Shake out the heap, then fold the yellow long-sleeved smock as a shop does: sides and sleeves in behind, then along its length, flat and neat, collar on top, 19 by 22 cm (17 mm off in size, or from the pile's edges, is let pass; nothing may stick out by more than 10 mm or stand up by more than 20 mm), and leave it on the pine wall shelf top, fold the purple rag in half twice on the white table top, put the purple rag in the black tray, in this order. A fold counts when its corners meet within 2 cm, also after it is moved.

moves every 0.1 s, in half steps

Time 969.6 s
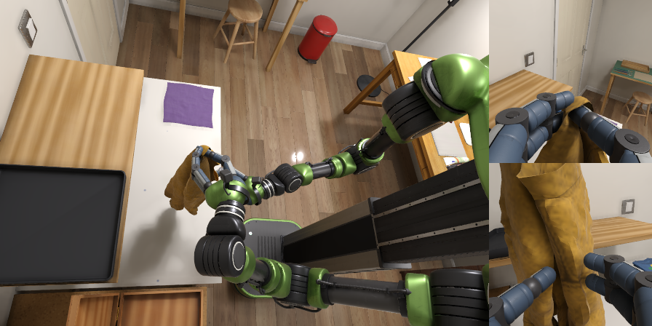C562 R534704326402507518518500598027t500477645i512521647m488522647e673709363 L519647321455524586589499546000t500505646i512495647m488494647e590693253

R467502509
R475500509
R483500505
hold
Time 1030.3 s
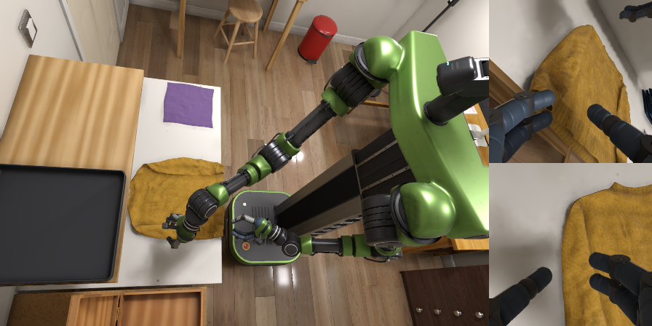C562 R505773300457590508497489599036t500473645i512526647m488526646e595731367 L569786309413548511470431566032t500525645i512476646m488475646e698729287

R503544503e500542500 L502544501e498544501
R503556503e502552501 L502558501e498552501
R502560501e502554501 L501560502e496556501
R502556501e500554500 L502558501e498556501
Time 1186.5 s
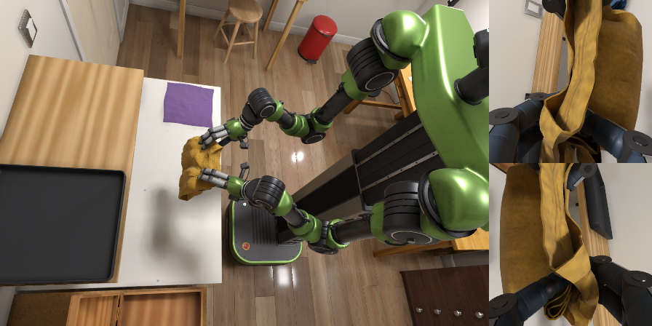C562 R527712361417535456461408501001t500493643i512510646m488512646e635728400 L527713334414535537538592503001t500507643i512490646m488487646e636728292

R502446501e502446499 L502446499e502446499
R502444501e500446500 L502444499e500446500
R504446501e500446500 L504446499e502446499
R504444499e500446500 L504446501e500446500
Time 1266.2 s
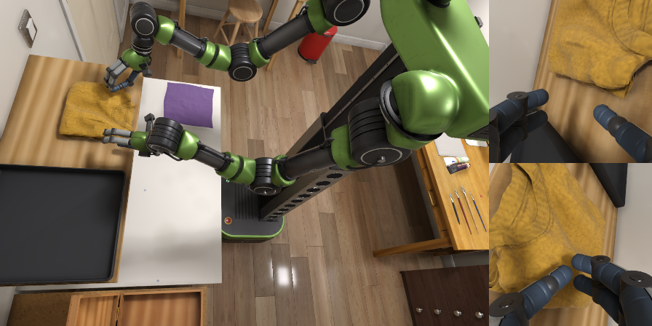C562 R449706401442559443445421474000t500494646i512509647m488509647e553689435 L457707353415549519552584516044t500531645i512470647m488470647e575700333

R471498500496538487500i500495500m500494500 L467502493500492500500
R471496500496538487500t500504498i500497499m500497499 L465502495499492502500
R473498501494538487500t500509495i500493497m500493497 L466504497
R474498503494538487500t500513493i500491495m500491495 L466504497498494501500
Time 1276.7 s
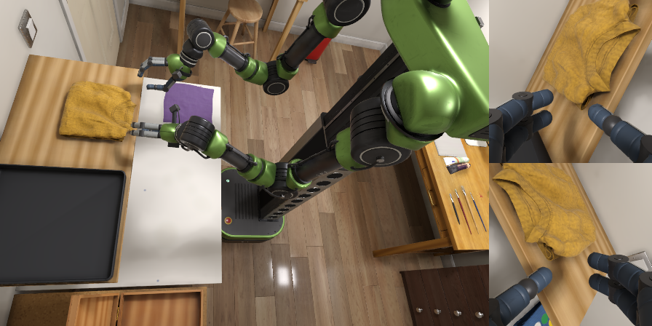C562 R475705413413542474451421536034t500473645i512525647m488525647e590706438 L477704363412542520547579539034t500526646i512475647m488475647e592706332

R550502507495506504500 L549502499505494505500
R528500503 L527502499
hold
hold
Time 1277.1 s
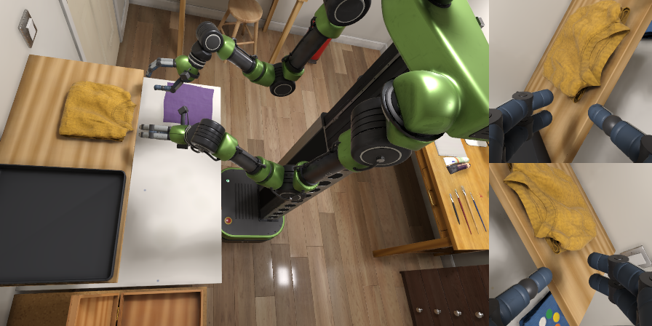C562 R480705413412541475452421538034t500473645i512525647m488525647e597707439 L482705363411541519545579541034t500526646i512475647m488475647e599707331

R502500499
hold
hold
R494498502t500496500i500505500m500505500 L495498495498500501500t500505500i500495500m500495500
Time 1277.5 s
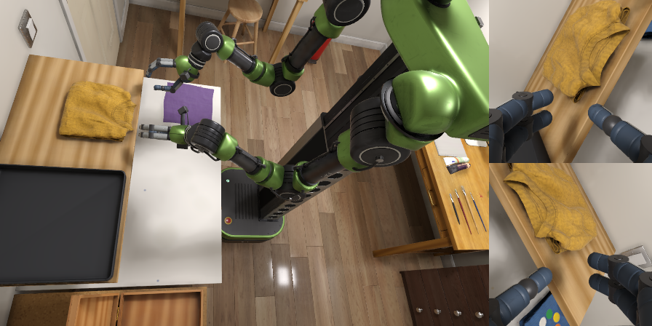C562 R480705413412541475452421538035t500473645i512525647m488525647e597707439 L482705363411541519545579541035t500526646i512475647m488475647e600707331

R480498503504500501500 L480496489496500499500
R453496509508500500500 L455496479491500498500
R431496513512500499500 L432496471489502497500
R417494515514498498500t500499500 L416496467485502498500
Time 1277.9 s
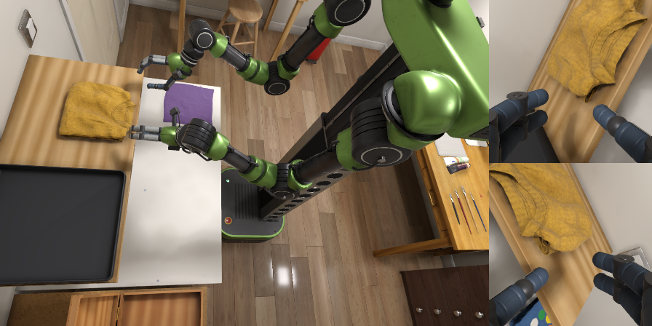C562 R472705415412542477452419534043t500469645i512530647m488530647e591706438 L474704360411542518546581537044t500531646i512470647m488470647e593706332

R413496514516498498500 L412496468484502496500
R412496512516498498500 L415496470484502496500
R416494511516498498500 L416494473484502496500
R415494509516498500500 L417494479483502498500
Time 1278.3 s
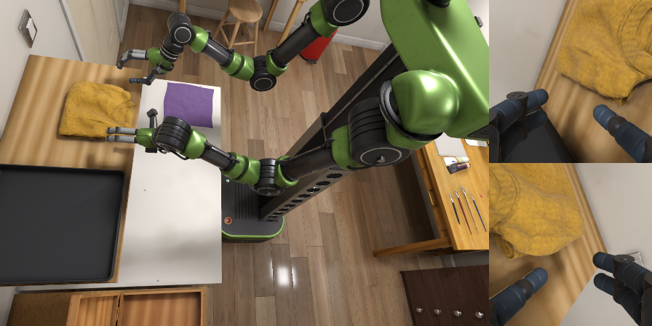C562 R457704417413546479450417526044t500469645i512530647m488530647e576702438 L459704355412546515548583529044t500531646i512470647m488470647e579702333

R417494506518498499500 L416494482483502498500
R414496505516498498500 L416496488483500498500
R414498503516498498500 L414498491485500498500
R412506504 L414506495
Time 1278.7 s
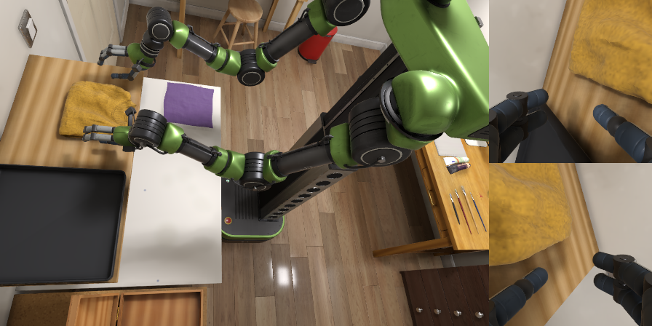C562 R442704418414548482449416518044t500469645i512530647m488530647e563696436 L444704353413548511549585521044t500531646i512470647m488470647e566696334

R413514501 L412514497
R419526500 L419526500498500499500
R429534497 L430534501
R451536495 L451536503
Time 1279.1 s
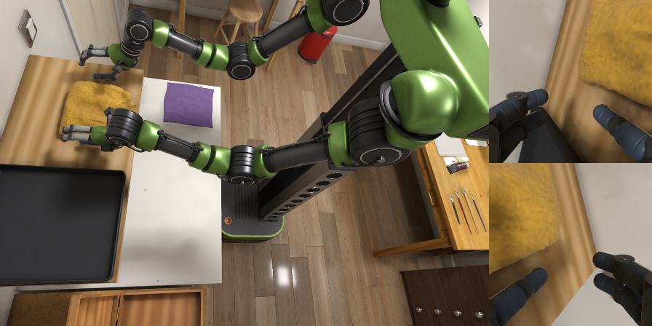C562 R428709418414549483449416517044t500469645i512530647m488530647e552689436 L430709353413549511550584520044t500531646i512470647m488470647e555688335

R473530493 L472532506
R492518492 L490520507
R500506492 L500508506
R504500491 L502500506
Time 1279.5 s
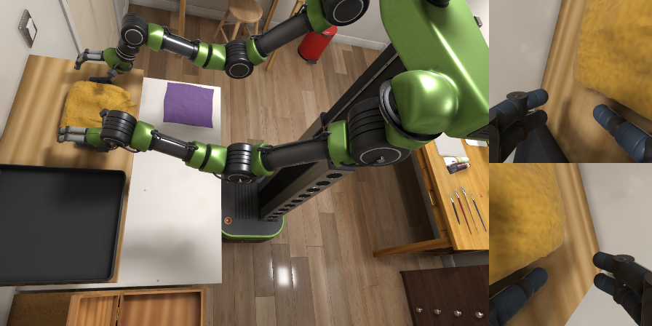C562 R426712417414549483449416517044t500469645i512530647m488530647e550687435 L428712354413549511550584520044t500531646i512470647m488470647e552687335

R503498487 L502498506
R502500485 L502498508
R502498483 L502500508
R503498482 L502500508
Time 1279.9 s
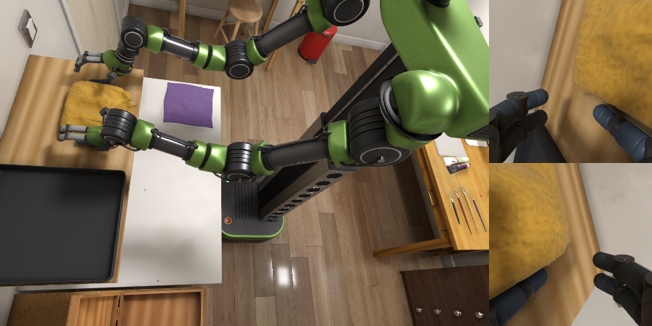C562 R426713414414549483449416517044t500469645i512530647m488530647e550687434 L427713355413549511550584520044t500531646i512470647m488470647e552686336

R503496482 L502498508
R504498484 L503498510
R504498484 L505498509
R504498484 L503498510
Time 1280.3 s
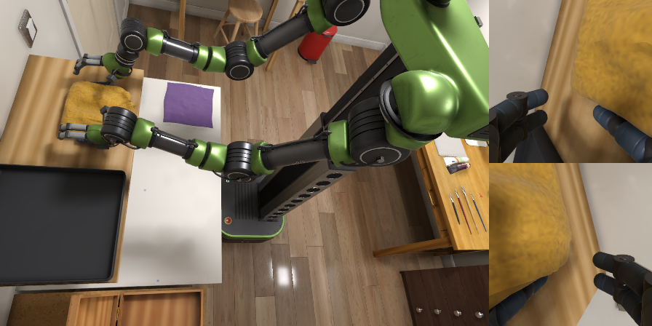C562 R426712411414549483449416517044t500469645i512530647m488530647e550687433 L428713356413549511550584520044t500531646i512470647m488470647e552686336

R504498484 L502498508
R503498487 L502498506
R504498491 L503498503
hold
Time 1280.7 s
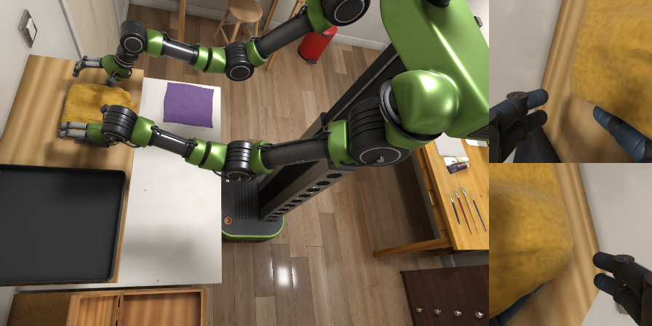C562 R426712409414549483449416517044t500469645i512530647m488530647e550687432 L427713357413549511550584520044t500531646i512470647m488470647e552686337

R503498497
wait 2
L502498501
R502498501 L502498499
R502498506 L503498497
R502496514 L504498491
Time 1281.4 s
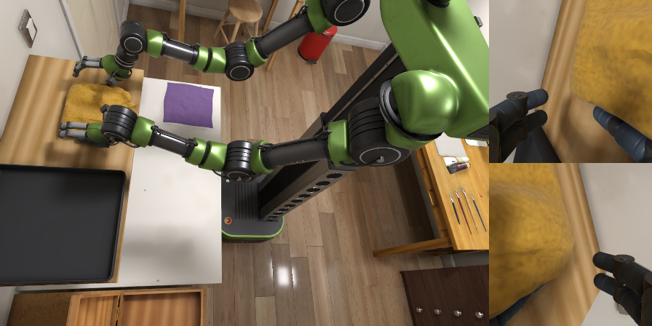C562 R426712410414549483449416517044t500469645i512530647m488530647e550687432 L427713357413549511550584520044t500531646i512470647m488470647e552686337

R503496524 L503498482
R502496531 L503496481
R502496531 L503496481
R503494526 L505494482
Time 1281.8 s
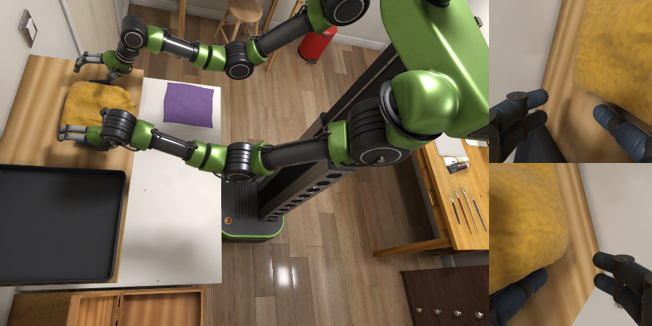C562 R426712414414549483449416517044t500469645i512530647m488530647e550687434 L428712354413549511550584520044t500531646i512470647m488470647e552686336

R504492522 L506492484
R507488517 L508486485
R510482514 L511480489
R516476512 L516474489
